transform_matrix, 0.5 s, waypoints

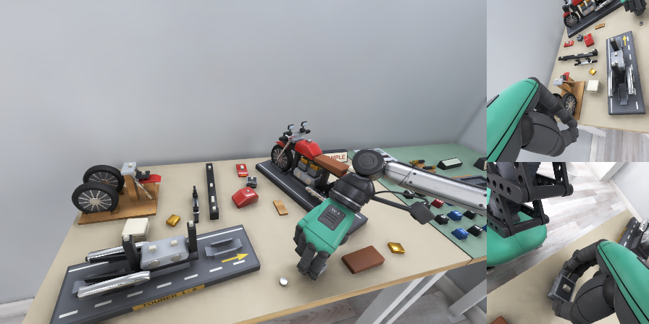R 416 -255 24, 0 0 -100, -44 90 0, 27, tips 15 24 125, 24 66 126, 6 65 126, -10 40 66, -21 39 60. L 469 300 293, -1 0 -100, -57 82 0, 0, tips 15 -39 123, 18 -50 125, 6 -44 68, -10 -41 61, -22 -41 55. Base. Camera 219 -24 422, 80 -24 -54, -24 -97 7
right matrix: -0.898 -0.439 0.000 0.416 -0.439 0.898 0.002 -0.255 -0.001 0.002 -1.000 0.024; gripper: 0.027; thumb: 0.015 0.024 0.125; index: 0.024 0.066 0.126; middle: 0.006 0.065 0.126; ring: -0.010 0.040 0.066; little: -0.021 0.039 0.060
left matrix: -0.819 -0.573 -0.006 0.469 -0.573 0.819 -0.001 0.300 0.005 0.003 -1.000 0.293; gripper: 0.000; thumb: 0.015 -0.039 0.123; index: 0.018 -0.050 0.125; middle: 0.006 -0.044 0.068; ring: -0.010 -0.041 0.061; little: -0.022 -0.041 0.055
base: 0.000 0.000 0.000

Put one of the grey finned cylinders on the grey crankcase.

right gripper: 0.009; thumb: 0.017 0.045 0.118; index: 0.023 0.056 0.123; middle: 0.006 0.056 0.122; ring: -0.010 0.040 0.063; little: -0.020 0.040 0.056
left thumb: 0.015 -0.041 0.123; index: 0.018 -0.047 0.124; little: -0.021 -0.041 0.055
